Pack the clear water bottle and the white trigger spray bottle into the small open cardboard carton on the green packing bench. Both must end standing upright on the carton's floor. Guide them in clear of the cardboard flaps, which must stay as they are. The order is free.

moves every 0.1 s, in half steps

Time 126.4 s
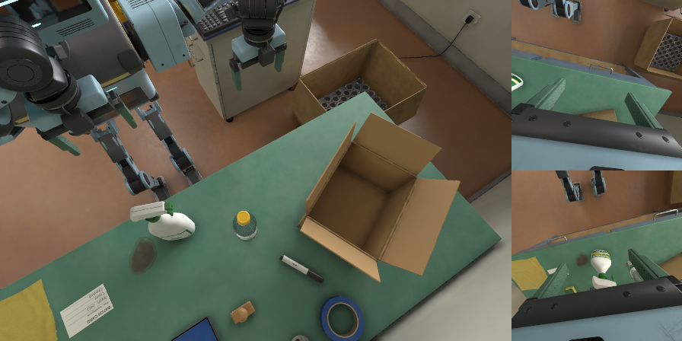C568 R421620313500600499585501552110e355586279 L500640368499600500585500552110e498604442

hold
R500498500e505508496 L500502500
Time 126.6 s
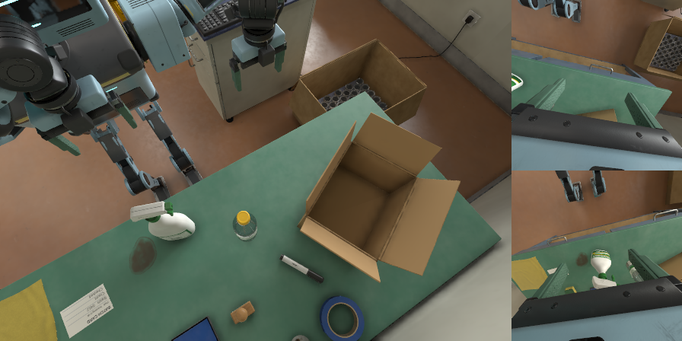C568 R421620313500600499585501552110e355586279 L500640368499600500585500552110e498604442

R499490502e515518491 Le502496501
R499482502e522518488 Le503492502
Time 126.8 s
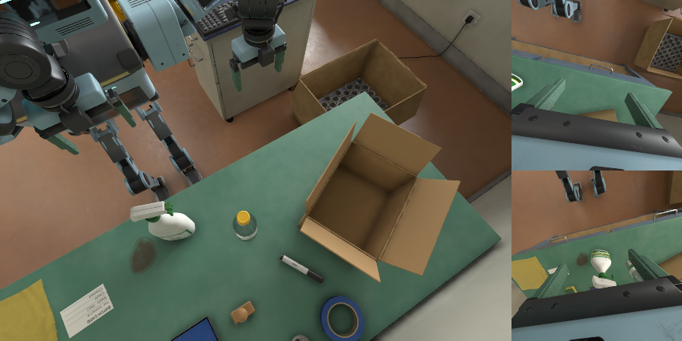C568 R421618313500600499585501552110e357587278 L500640368499600500585500552110e498604443

R500474500e521510489 Le505488503
R500468500e518502494 Le505484503
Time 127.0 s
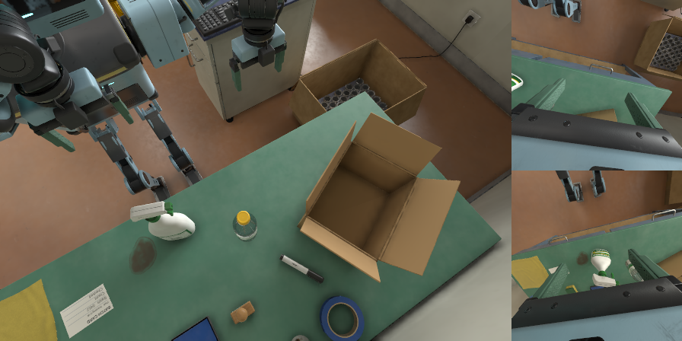C568 R421615313500600499585501552110e359588277 L500640368499600500585500552110e499602443

R500464500e515494498 Le505482503
R500462500498500499500e514488499 L500502500e505480503
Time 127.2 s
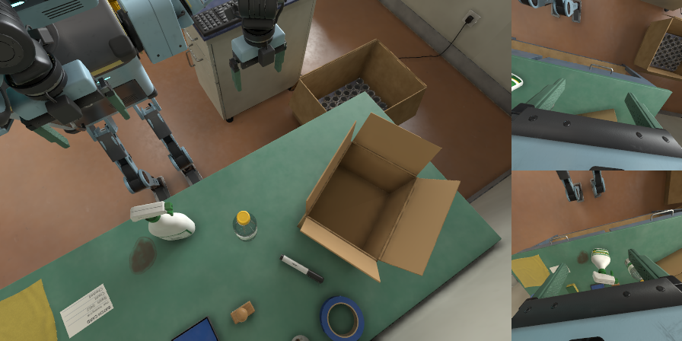C568 R421611313500600499585501552110e360588277 L500640368499600500585500552110e499600443

R500462500e511484502 Le504478505
R500466500e508484502 Le502476504
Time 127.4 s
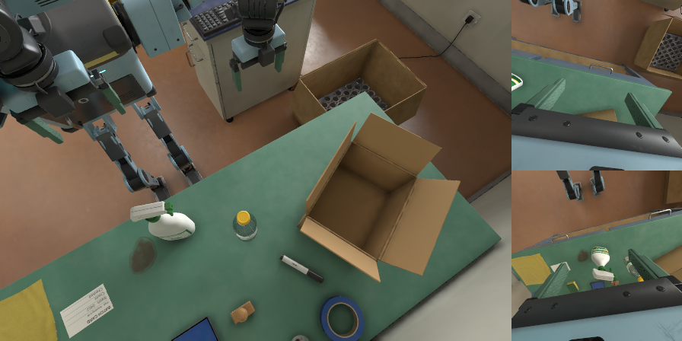C568 R421607313500600498585501552110e362586277 L500640368500600500585500552110e499598444

R500470500e505482503 L500500500e502478504
R500476500502500501500e501480506 Le501480503
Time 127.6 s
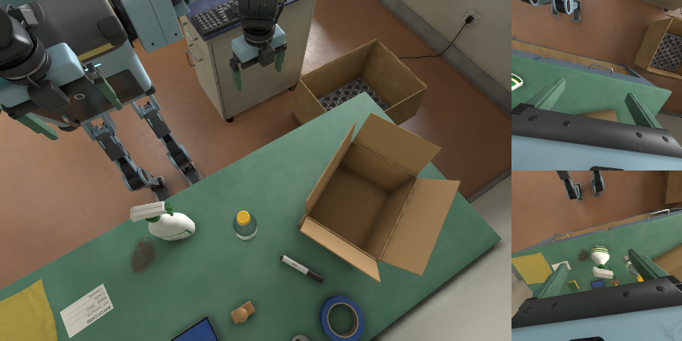C568 R421603313500600499585501552110e362584278 L500640368499600500585500552110e500595444

R501486498e498484503 L500498500e501486503
Le502494501
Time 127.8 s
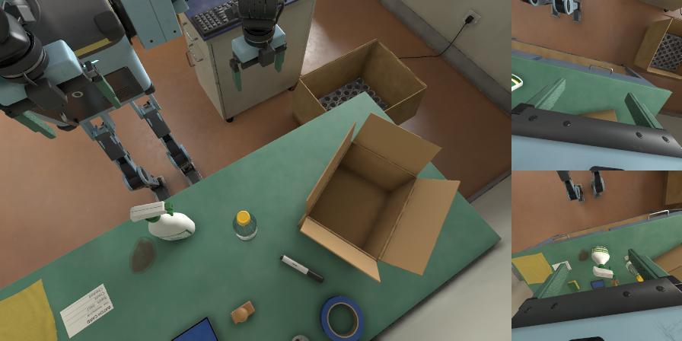C568 R421602313500600499585501552110e362582278 L500640368499600500585500552110e500594444

R501498498
L500500500
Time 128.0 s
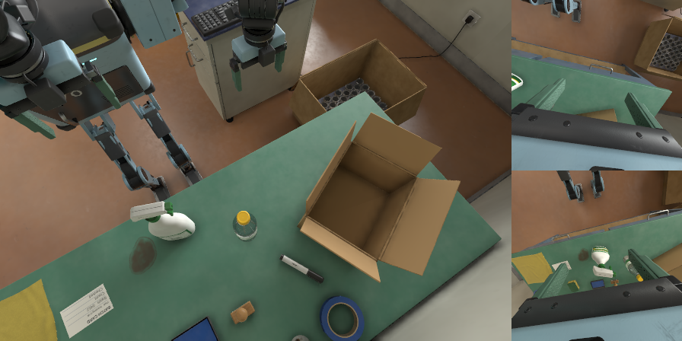C568 R421602312500600499585501552110e362582278 L500640368499600500585500552110e500593444

hold
hold
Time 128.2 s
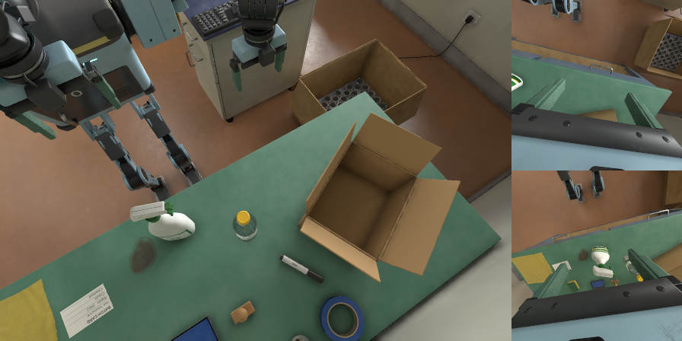C568 R421602312500600499585501552110e362582278 L500640368499600500585500552110e500594444

L498494496502508497460
L493486489504520493460
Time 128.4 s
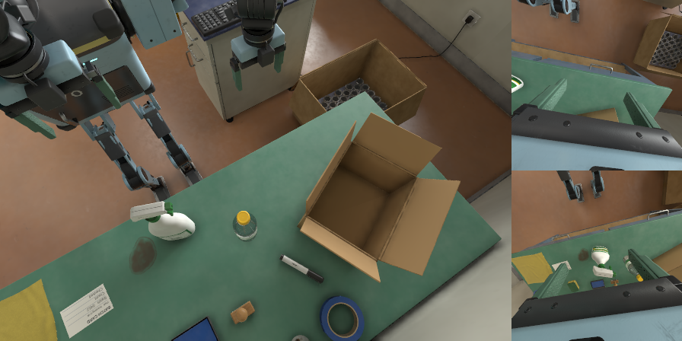C568 R421602313500600499585501552110e362582278 L500639367501600501587498548098e500592444

L485478474502540489461
L479472461495558490500
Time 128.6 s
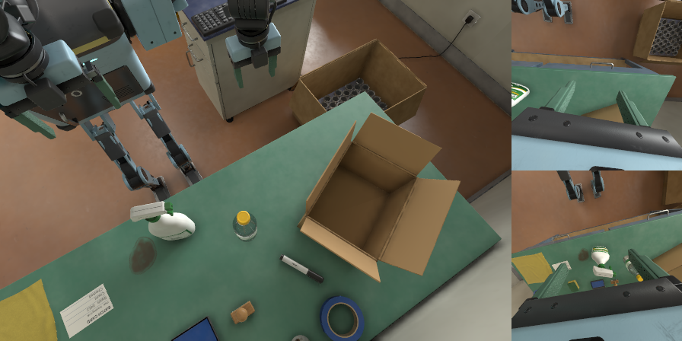C568 R421602313500600499585501552110e362582278 L498637364505600501594495533070e499586441

L479470457484568492500
L483472459473570495500
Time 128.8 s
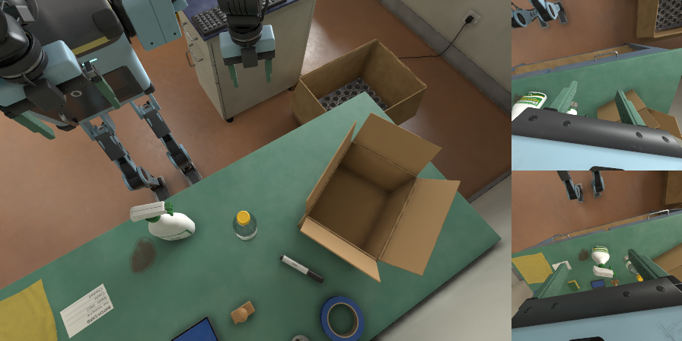C568 R421602312500600499585501552110e362582278 L495633360507599492599494508070e498585440

L486476461464568497500
L486480461462566498500
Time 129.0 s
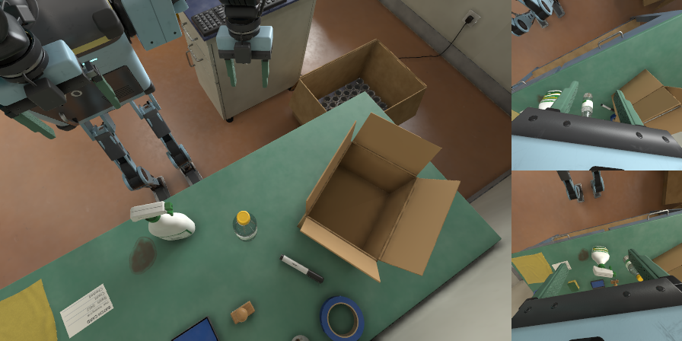C568 R421602313500600499585501552110e362582278 L494631355504597477598492484066e500591442

L486488458458564495500
L486494454454562495500
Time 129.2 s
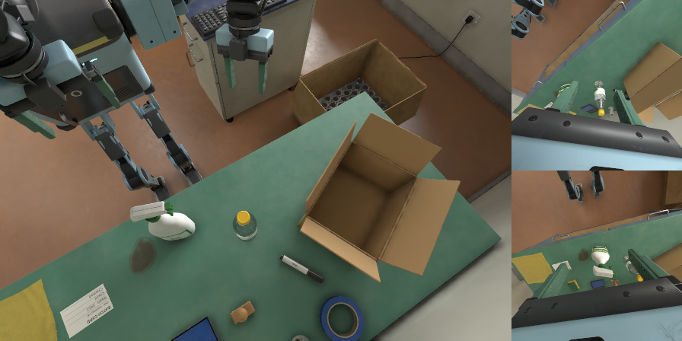C568 R421602313500600499585501552110e362582278 L492630351498592462592487463066e502600444

L485502451451560496500
L485506451449558495500
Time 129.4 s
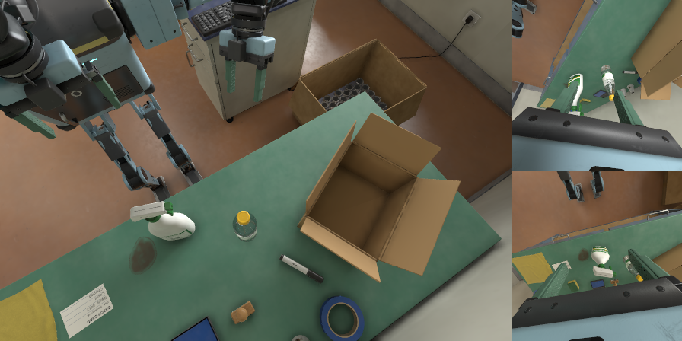C568 R421602313500600499585501552110e362582278 L491630347491586450584480450066e503613444

L486512447447556491500
L490516444447554486500
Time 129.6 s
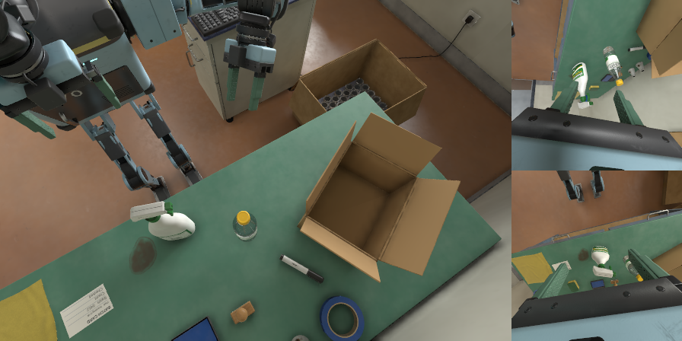C568 R421602313500600499585501552110e362582278 L489632339479572434568463437066e503627443

L492520444449552480500
L497520444449548471500
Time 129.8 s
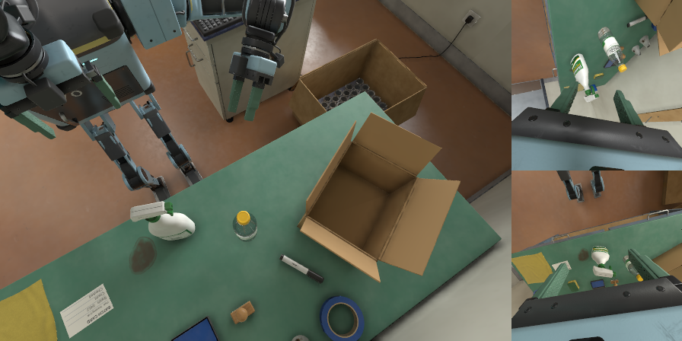C568 R421602313500600499585501552110e362582278 L488633335473564428557450434066e502637441

L499518443454546460500
L499516443459544452500
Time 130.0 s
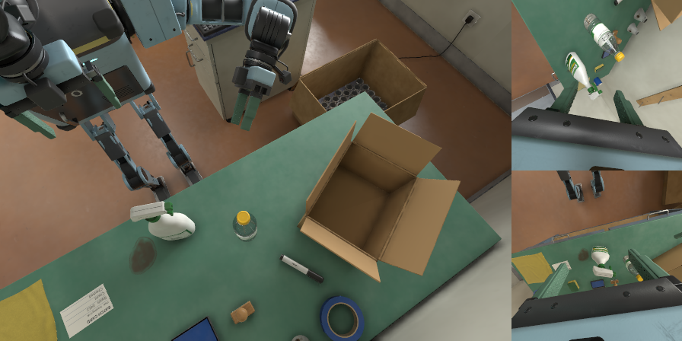C568 R421602313500600499585501552110e362582278 L488636327467553422531428438066e501644438

L498516442466540444500
L496516441472536438500
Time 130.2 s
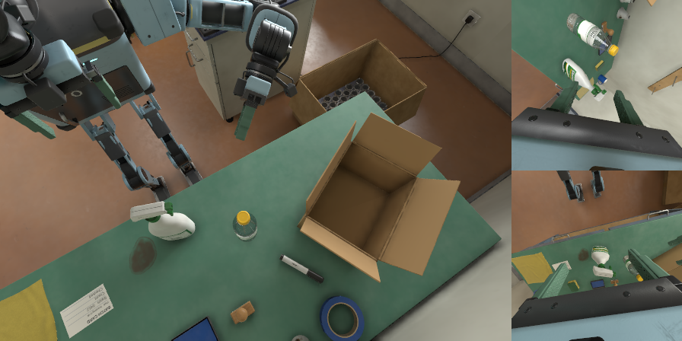C568 R421602313500600499585501552110e362582278 L488638321466551421507417444066e502647433

L496516441480534434500
L496516441488532432500
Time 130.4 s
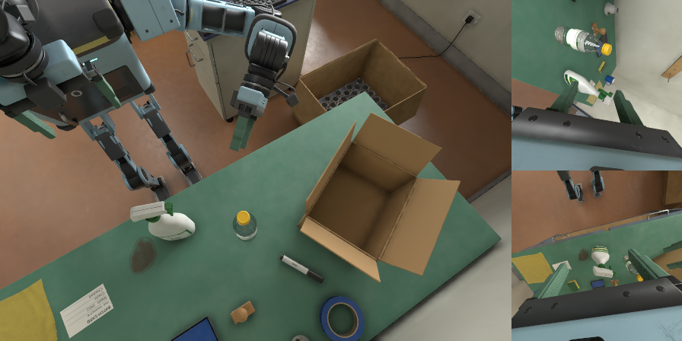C568 R421602313500600499585501552110e362582278 L487640314469553421479415451066e504648427

L496518441496526430500e515506418
L497520440503518427500
